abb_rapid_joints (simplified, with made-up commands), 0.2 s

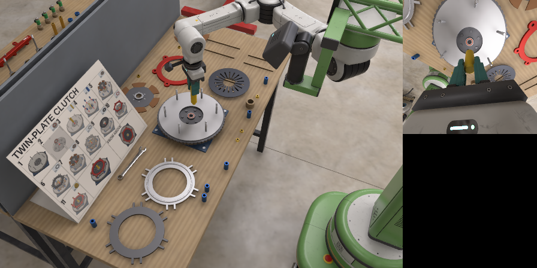R joints 40 85 -92 93 -95 89 3, 814 66 190, -1 0 -100, 76 -64 -1, 22. Torso joints 499. Base. Camera 350 1010 1250, 26 -56 -79, -91 -42 0
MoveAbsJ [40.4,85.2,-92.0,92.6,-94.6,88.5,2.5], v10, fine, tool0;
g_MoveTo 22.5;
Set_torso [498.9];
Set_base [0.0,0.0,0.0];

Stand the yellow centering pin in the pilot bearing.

MoveAbsJ [38.6,82.1,-94.8,89.6,-97.9,85.2,1.8], v300, fine, tool0;
g_MoveTo 0.4;
